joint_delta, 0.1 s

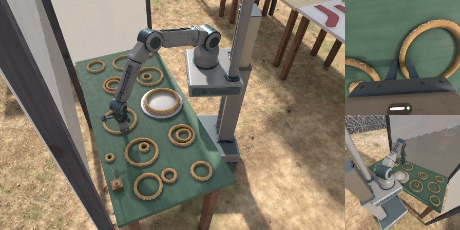R joints -31 67 14 75 -27 44 38, 542 361 22, 3 -11 -99, 34 -94 11, 27. Torso joints 583. Base. Camera 293 1309 1207, -2 -66 -75, -100 3 0

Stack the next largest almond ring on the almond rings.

R498511497493499495501500 B500500500
